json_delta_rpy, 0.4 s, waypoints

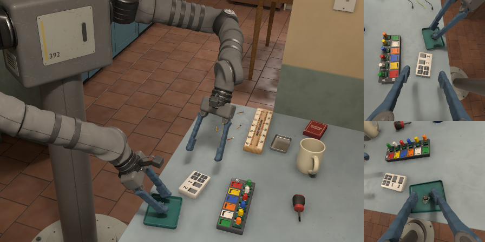R 590 17 50, 29 47 -83, 70 -70 -16, 38. L 536 213 106, 20 -48 -85, -93 -38 -1, 82. Camera 1327 -534 940, -64 53 -56, 61 79 4

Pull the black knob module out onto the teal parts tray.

{"right": {"position": {"x": -13.3, "y": -21.9, "z": 62.9}, "rotation": {"roll": 0.0, "pitch": 0.1, "yaw": -0.1}}, "left": {"position": {"x": 0.1, "y": -0.2, "z": -0.1}}}
